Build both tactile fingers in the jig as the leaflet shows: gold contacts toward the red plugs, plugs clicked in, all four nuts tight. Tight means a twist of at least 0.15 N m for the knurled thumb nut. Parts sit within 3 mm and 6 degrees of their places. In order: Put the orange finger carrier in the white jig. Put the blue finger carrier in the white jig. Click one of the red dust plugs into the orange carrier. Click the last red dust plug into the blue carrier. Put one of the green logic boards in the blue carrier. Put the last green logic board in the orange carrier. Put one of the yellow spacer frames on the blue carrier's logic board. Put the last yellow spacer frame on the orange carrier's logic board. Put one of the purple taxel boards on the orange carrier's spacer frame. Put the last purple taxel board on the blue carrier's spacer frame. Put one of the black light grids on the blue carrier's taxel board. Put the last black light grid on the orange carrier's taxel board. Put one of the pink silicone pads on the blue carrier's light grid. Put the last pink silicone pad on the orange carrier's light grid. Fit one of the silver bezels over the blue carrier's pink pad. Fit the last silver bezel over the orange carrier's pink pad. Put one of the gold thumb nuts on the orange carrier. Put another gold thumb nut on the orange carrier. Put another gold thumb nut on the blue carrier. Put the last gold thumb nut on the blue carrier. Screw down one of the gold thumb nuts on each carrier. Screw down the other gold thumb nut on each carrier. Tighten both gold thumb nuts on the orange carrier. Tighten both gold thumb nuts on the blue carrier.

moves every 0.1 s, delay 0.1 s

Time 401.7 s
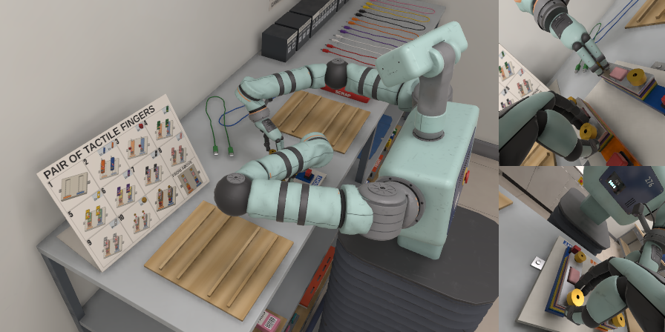C542 R519731521500600500564500424026t512520604i517558605m503558605e570685561 L525731488500600500582500443026t513480604i518441606m503441606e494675421

hold
hold
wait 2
L502498499
hold
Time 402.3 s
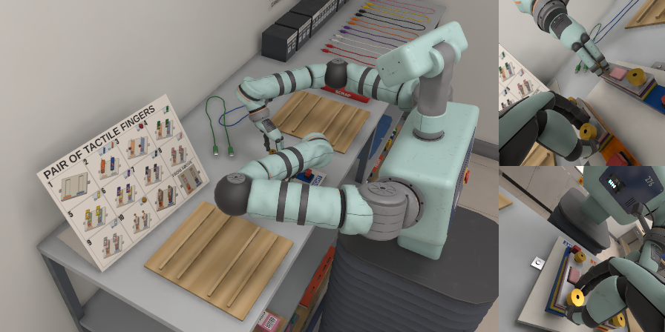C542 R519731521500600500564500423026t512520604i517558605m503558605e570685561 L525731488500600500582500443026t513480604i518441606m503441606e494675421

L502499500
hold
hold
Rt501504500i500496500m500496500 L501498500500501500500t500496500i500506500m500506499
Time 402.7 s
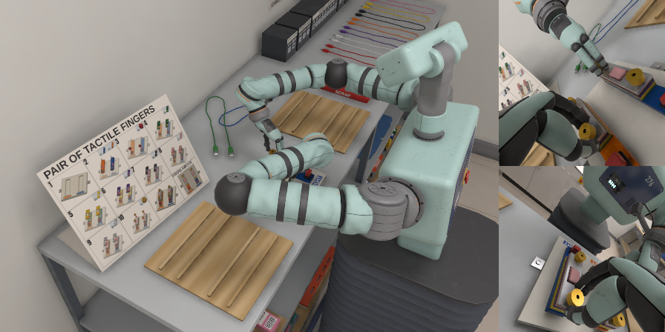C542 R519731521500600500564500423026t512520604i517558605m503558605e570685561 L525731488500600500582500443026t513480604i518441606m503441606e494675421

R502499500500502501500 L501498500500502500500
R502499500500503501500i500496500m500496500 L501499499500503500500i500506500m500506500
R502498500500507500500t500503500i500496500m500496500 L501499499500507500500t500497500
R502498499500526500500t500499500i501500500m500499500 L501499499500525499500t500499500i500503499m501501500
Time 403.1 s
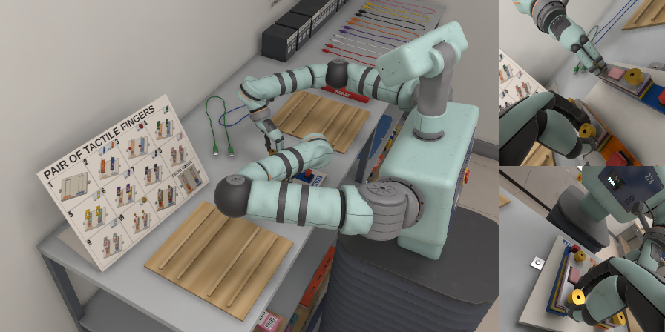C542 R520731521500600500560500420019t513523604i517555605m503554605e571685563 L525731488500600500578500438018t513476604i518446606m503446606e493676419

R502499499500545500500t500503499i500498499 L501499498499544499500t500494498i500505498m501501498
R502499499499552500500t501507498i500496498m500499499 L501499498500553500500t500492498i500506498m501502498
R502498499499554500500 L501499498501555500500
R501498499499555501500t502508498i500496499m500498499 L500498498501555500500t499492498i499507498m500504499
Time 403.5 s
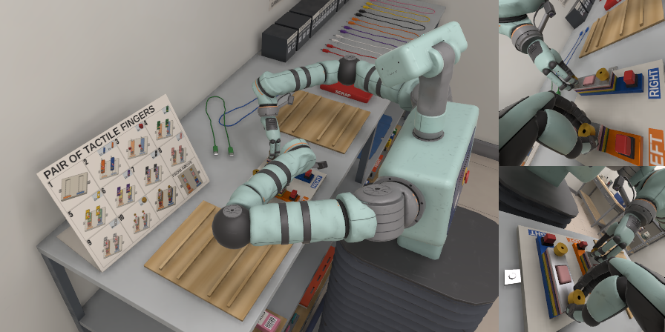C542 R520731521501600501490501400017t512524604i518553604m503554605e585688574 L525731488500600498516498401016t514475604i518447605m504446605e494681400

R501498499499555501500 L500498499501555499500e502500488
R501498498499554501500m500497499 L499498500501554499500
R500498498499554501500i499496499 L499498500501554499500i500507498
R501499498499554500500 L499498500501554499500
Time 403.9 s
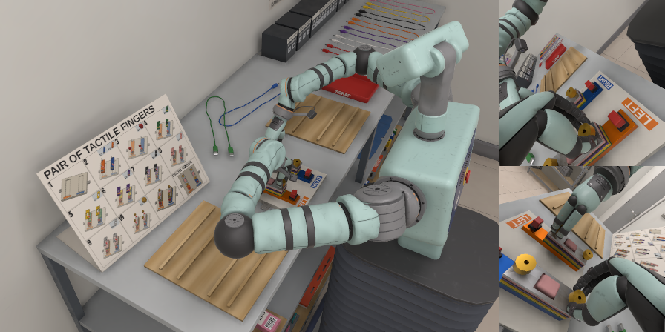C542 R520731521501600501420501440016t512525604i518553604m503554605e594681580 L525731487499600499439499421016t514475604i517447605m504447605e494682400

R500498498499554500500 L500498500500554499500
R499498498500555501500m501496499 L500498500500555499500
R499498498500551502500 L501498500500551499500
R500497498501531502500 L501498500500532500500
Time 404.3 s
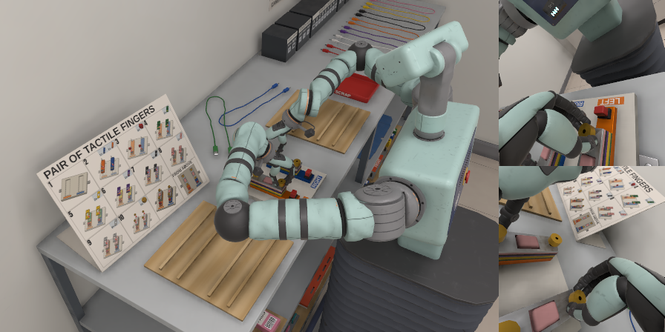C542 R519731520500600499401500516016t512525604i517552604m504554605e587678577 L524731487501600500401501489016t514475604i518447605m504447605e494685416

R501497499501511501500 L501498500500512501500
R501498499 L501497500
R501498499
hold
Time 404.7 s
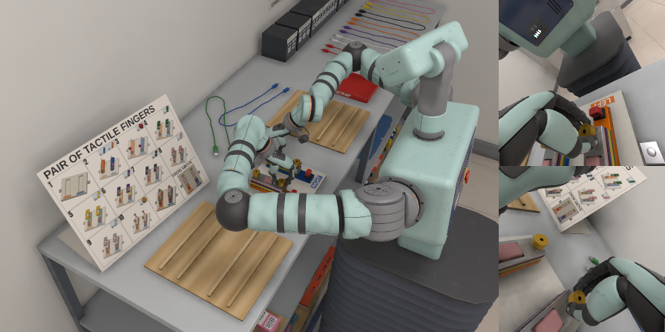C542 R519731520499600500403500525016t512525604i517552604m504554605e585678575 L524731488500600500400500499016t514475604i518447605m504447605e494685419

Rt500505499i500497500m500497499 Lt499494499i500505499m500502500
Rt500502500i500499500m500499500 L501498499500499500500t500498500i500502500m500501500
R501498499500498499500t500499500i500501500m500501500 L501499499500498500500t500501500i500499500m500499500
R501499500500496499500t500499500m500501500 L501499499500497500500t500501500
R501499500500492500500t500498500i500502500m500502500 L501498499500492500500t500502500i500498500m500498500
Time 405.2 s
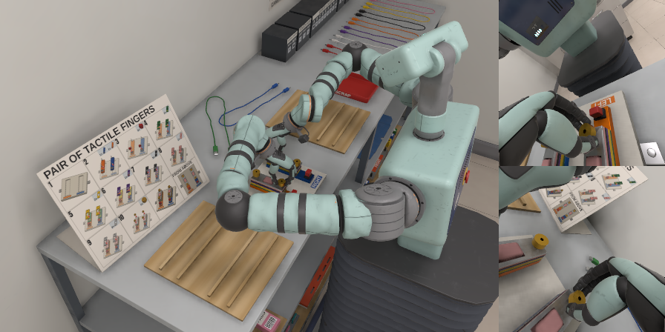C542 R519731520500600500403500523018t512524604i517553605m504555605e585678576 L524731488500600500400500497018t514476604i518446606m504446606e494685418

R502499500500475500500t500498500i500502500m500502500 L501498499500474500500t500502500i500498500m500497500
R502498500500456500500i500502500 L501499499500456500500t500503500i500497500
R502498500500447500500m500503500 L502499499500448500500t500502500
R502498500500446500500i500501500m500502500 L502499499500446500500
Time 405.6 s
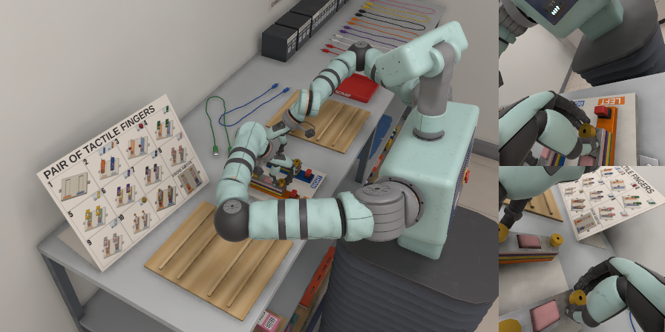C542 R520731520501600501403502476022t512522604i517556605m504557605e593679580 L524731487499600499412499452023t514478604i518443606m504443605e494685405

R500498501499446501500i500501500 L501498500501445500500i500499500m500499500
R500498501499446500500t501499500i500502500 L501498500501446500500t499501500
R500498501499446500500 L503499500501446500500
R500498500499445500500t501499501 L503499500500446500500
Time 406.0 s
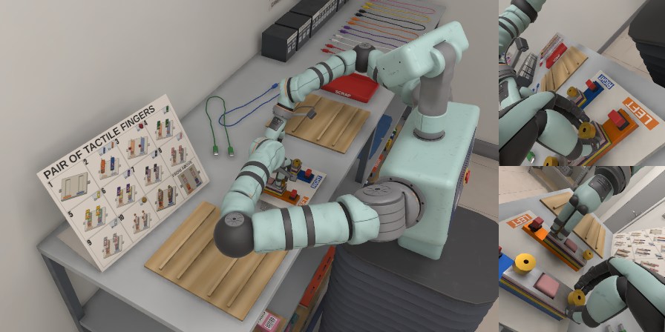C542 R520731521500600502451502413024t512521604i517557605m504559605e590684578 L525731487500600498475498403025t513479604i518442606m504442606e494679397

R501499500499445499500t500499501i500501501 L501498501501445500500
R501498500499446499500 L501498501501445501500
R501498499500445500500i500501500 L501497501501445502500
R501498499500449500500 L501497501501449502500
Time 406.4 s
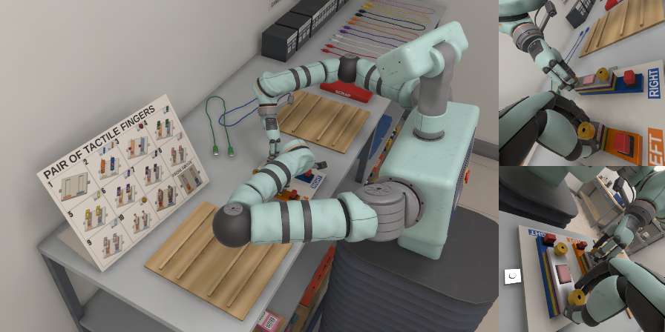C542 R520731521500600500531500405026t513520605i517559606m504559605e575686567 L525731488502600499555498417026t513480604i518442606m504442606e493678412

R500498500501468500500 L501497501500469502500
R501498499501488500500 L501497501500489502500
R502498499
hold
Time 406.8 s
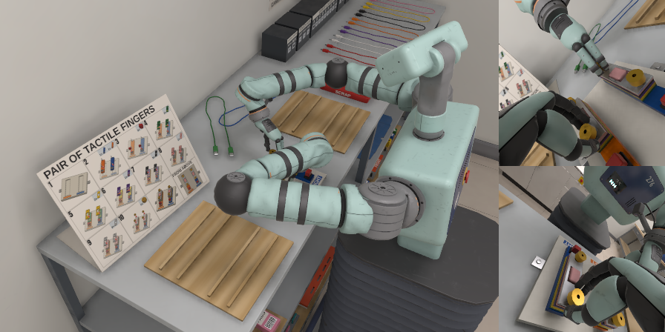C542 R519731521500600499565500424026t513520605i517559605m504559605e570684561 L525731488500600500582500443026t513480604i518442606m504442606e494674421

hold
hold
R501499500
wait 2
R502499500500501500500t500506500i500496501m500495500 L502499499500501500500t500495500i500506500m500506500
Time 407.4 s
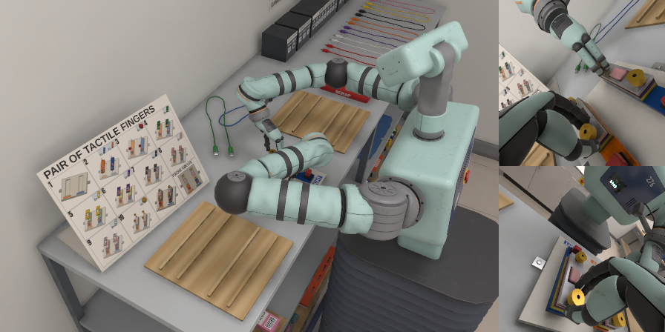C542 R519731521500600500565500424026t513520605i517559605m504559605e570684561 L525731488500600500582500443026t513480604i518442606m504442606e494674421

R502499500500502500500 L502499499499502500500
R501499500500503500500i500495500m500495500 L501499500499503500500t500495500
R501499499500508500500t500503499i500498499m500500499 L501499500500508500500t500499499i499502499m500501499
R502498499500526500500t500506498i500496498m500499499 L501499499500525499500t500495499i499504499m500501499
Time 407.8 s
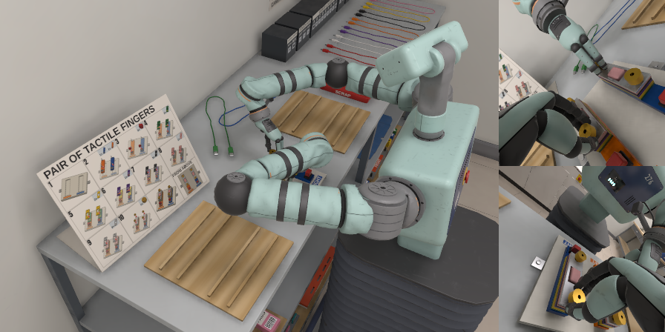C542 R519731521500600500559500419018t513524605i517555606m504555606e571685562 L525731488500600499578500437018t513476605i518446606m503446606e493675419

R503498499500544500500t501506498 L501499498500544499500t501491497i499505498m500502498
R502498499500552500500t501507498m500498499e534503530 L501499498501553500500m500502499
R502498498500555501500t502507498m500497499 L501499498501555500500t499491498i500507498m500503499
R502498498500555501500t502508498i500497499 L500499498501555500500t499492498
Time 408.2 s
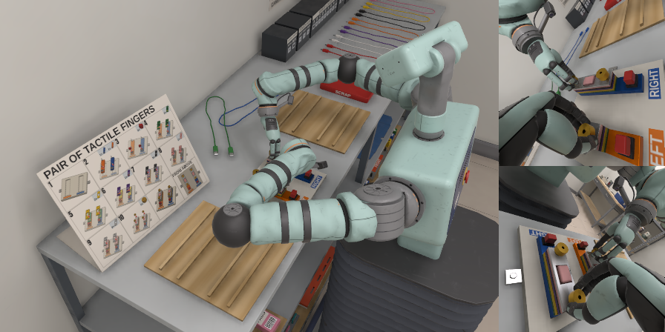C542 R520731521501600502490502401017t512525604i518554605m504555605e585686575 L525731488500600498516498401016t514474604i517446605m503446605e494680400

R501498499499554501500 L500498499501555499500
R500498499499554501500t502508498i500496499m500497499 L499498499501554499500
R501498498499555501500m500496499 L499498500501554499500
R501498497499554501500 L499498500500554499500
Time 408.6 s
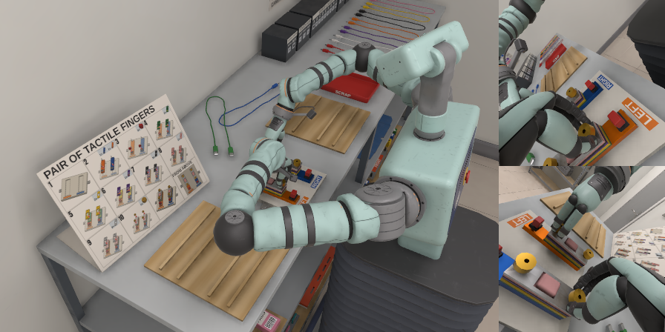C542 R520731521501600501420502440016t513526604i518554605m503555605e594678580 L525731487499600499439499421016t513474604i518447605m503446605e494680400

R500498497499554501500 L500498500500554499500
R499498498500555501500 L500498500500555499500
R499498499500551501500 L501498500500551499500
R500497499501531502500 L501498501500532500500
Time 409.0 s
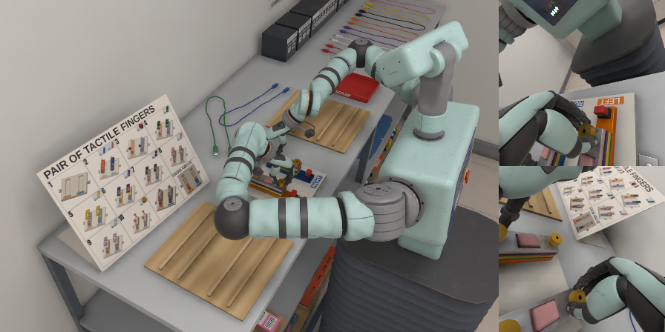C542 R519731520501600499401501516016t513526604i518553605m503554605e587675576 L524731487500600500401500489016t514475604i518447605m503446605e494684416

R500497499501511501500 L501498501500512500500
hold
hold
Lt498495499i500505499m500502500
hold
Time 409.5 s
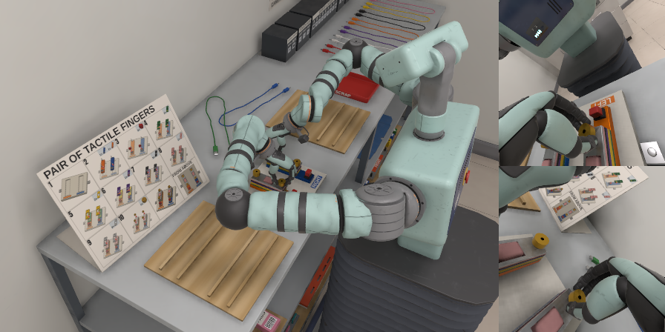C542 R519731520500600500403500525016t513525604i518553605m503554605e585675575 L524731488500600500400500499016t514475604i518447605m503446605e494684419

L501498499
R500497498
hold
hold
